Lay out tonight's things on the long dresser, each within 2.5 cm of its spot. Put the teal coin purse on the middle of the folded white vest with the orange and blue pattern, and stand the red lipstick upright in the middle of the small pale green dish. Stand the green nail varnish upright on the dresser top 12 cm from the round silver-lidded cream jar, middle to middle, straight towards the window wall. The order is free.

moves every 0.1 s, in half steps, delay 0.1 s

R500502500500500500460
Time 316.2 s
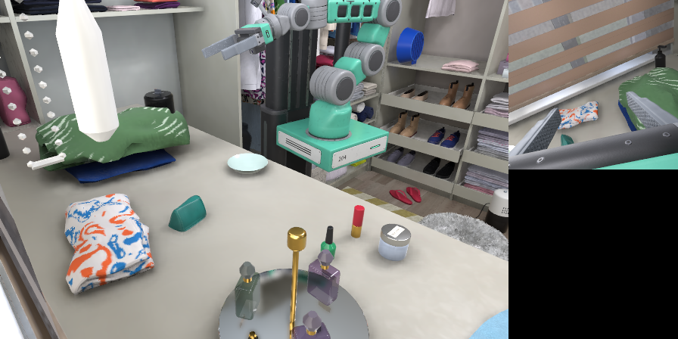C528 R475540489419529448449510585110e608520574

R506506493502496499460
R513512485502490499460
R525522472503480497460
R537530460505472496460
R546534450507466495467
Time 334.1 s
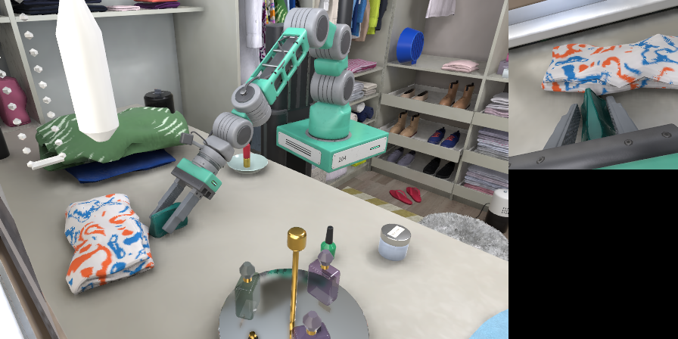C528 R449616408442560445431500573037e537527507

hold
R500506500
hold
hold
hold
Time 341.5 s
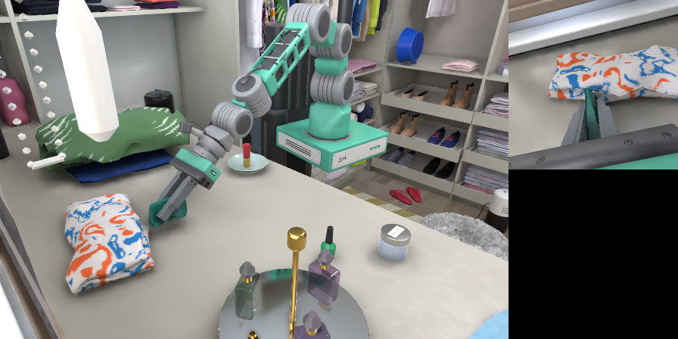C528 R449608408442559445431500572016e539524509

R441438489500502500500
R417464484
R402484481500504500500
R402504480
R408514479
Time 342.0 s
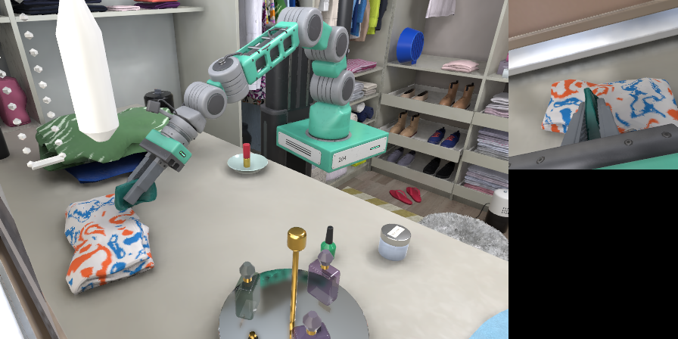C528 R432597405441560446432500574016e533527508

R431522482499502503500
R458524483
R481518491
hold
hold
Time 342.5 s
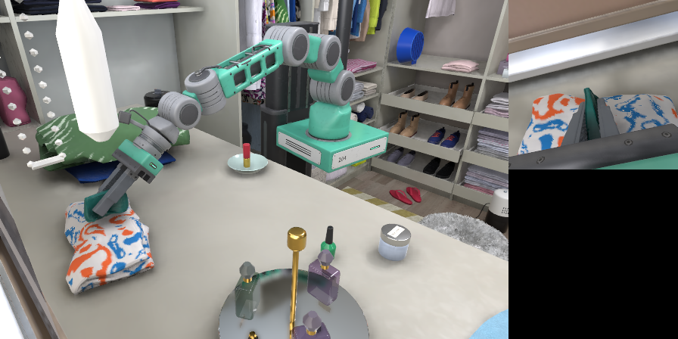C528 R420602401440560447433500574016e524538502

hold
hold
R495512493
R490522487
R490526487
R495520493497500499540
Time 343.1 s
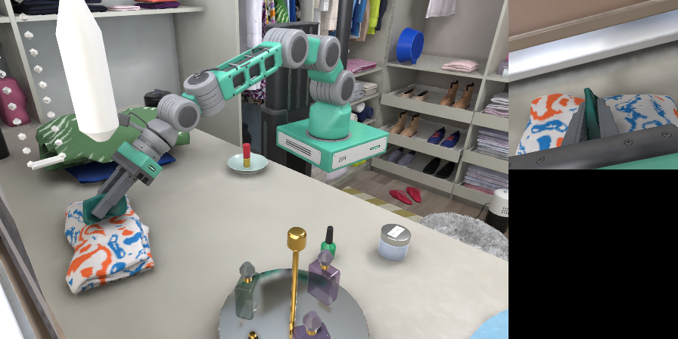C528 R418604400440560447433500574016e522541500

R499512498497500499540
R498508501500500500540
R500504500500500500540
R500502500500500500540
R501502502500500500540
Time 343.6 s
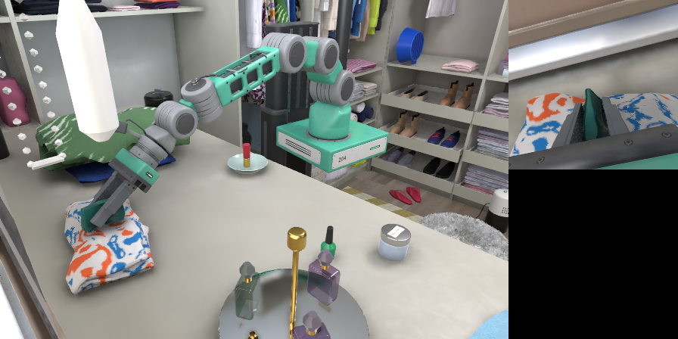C528 R418606399440559446433500574036e522542500

R500502500500500500535
hold
hold
hold
hold
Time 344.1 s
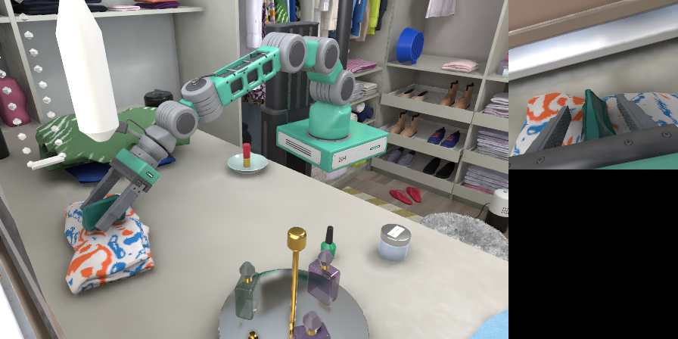C528 R418606400440559446433501574080e522542500

hold
R510486509
R521468519
R536446532
R546436541500500500475
R558432542502498499500
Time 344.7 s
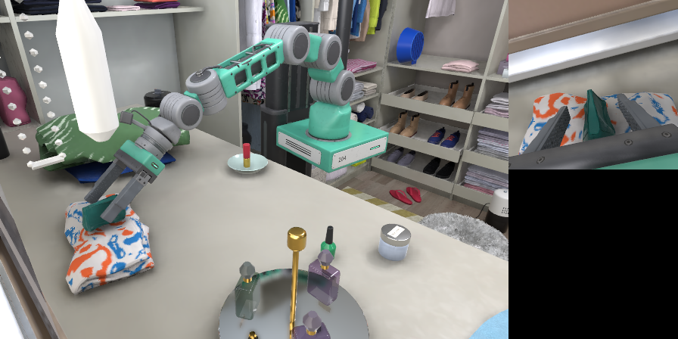C528 R422600403440559446433501574080e525535503

R570434539502496499500
R587446530502492499500
R603460521502488499500
R617476508502484499500
R624490498501480497500
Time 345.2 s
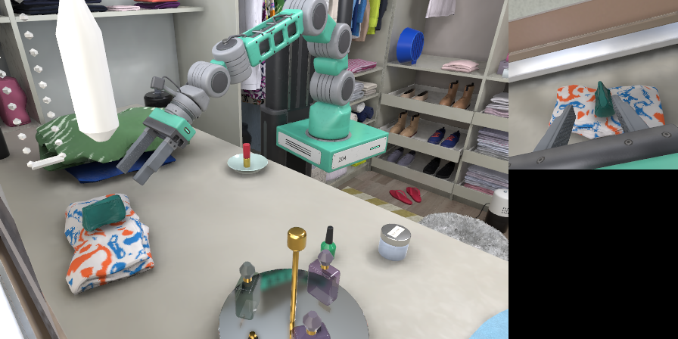C528 R440586411443559443430500571058e538519515

R627502491503478497500
R628506488503476497500
R631508486504476498500
R629508485502476499500
R631508484502476499500
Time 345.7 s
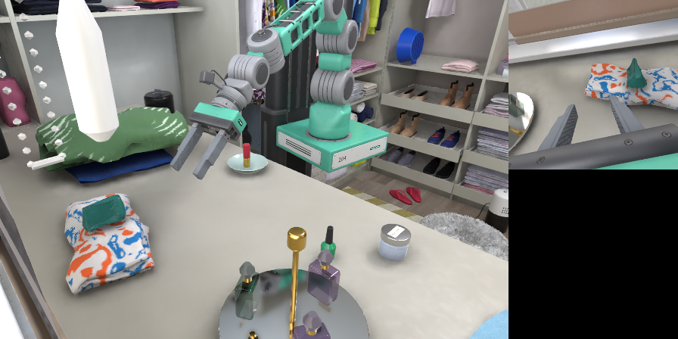C528 R472584409455560434418500557055e553510526

R630508487501478497500
R630508487501478497500
R628506488502478499500
R627508486502476499500
R627508486502476499500
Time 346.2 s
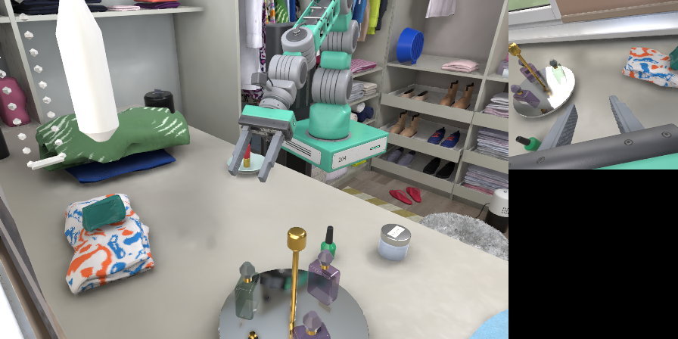C528 R503586406467561428409499541055e561508533

R629512485502476499500
R626514484502476499500
R614526481502478499500
R600536478501482497500
R567542478501488497500
